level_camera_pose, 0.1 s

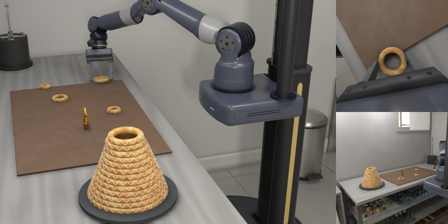R -287 704 2026, 6 91 -41, -100 4 -5, 76. Base. Camera 725, 0 39 92, 100 0 0
R428676756506591459400504495076 B500500500

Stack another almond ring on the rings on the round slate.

R428671756505591459400504495066
